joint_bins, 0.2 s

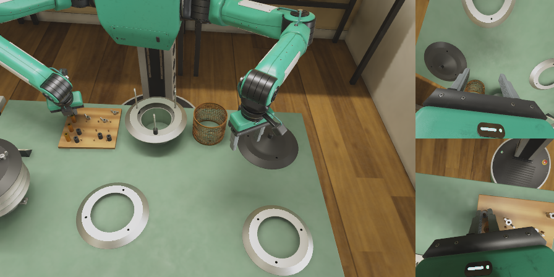R joints 97 40 -112 111 -76 88 -138, 461 -199 37, -34 -15 -93, -42 91 1, 14. L joints 112 54 -104 78 -79 97 -123, 653 437 242, 0 1 -100, 55 -84 -1, 70. Torso joints 556. Camera 1215 336 945, -62 -1 -79, -11 99 8

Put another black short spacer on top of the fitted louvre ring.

135 125 135 129 138 136 132 0 128 128 128 128 128 128 128 161 128
